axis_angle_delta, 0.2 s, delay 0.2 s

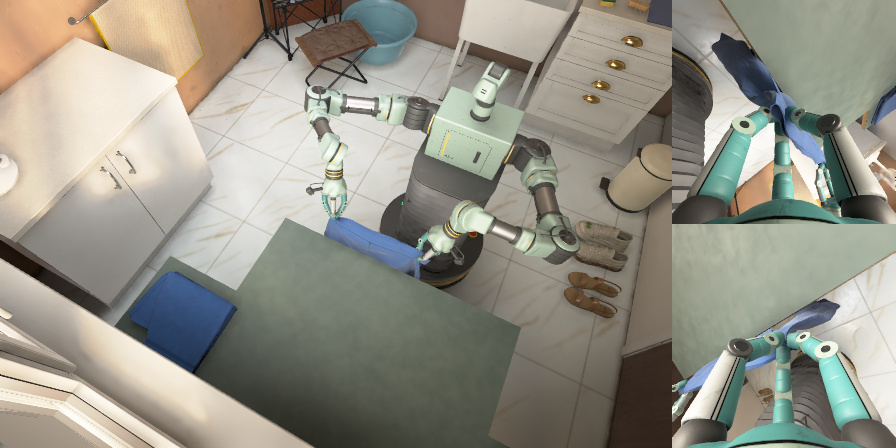R 510 -317 918, 43 21 -88, -80 -37 -47, 2, tips 0 -7 147, 4 8 147, -10 5 147. L 513 17 918, 33 -34 -88, 94 5 33, 0, tips 0 9 148, 6 -6 149, -4 -6 148. Base. Camera 1174 40 2183, -44 -23 -87, -47 88 0

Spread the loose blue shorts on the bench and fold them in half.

right position: 4.2 -0.1 -1.5; rotation: -0.46 -0.87 -0.18 3.8; gripper: 4.1; thumb: 0.0 2.9 -2.2; index: -3.3 -2.4 -3.4; middle: 3.6 -2.0 -3.2
left position: 4.1 0.0 -1.4; rotation: -0.16 -0.98 0.14 3.1; gripper: 4.7; thumb: 0.0 -3.3 -2.3; index: -3.8 2.4 -3.8; middle: 3.4 2.3 -3.6
base: 0.0 0.0 0.0
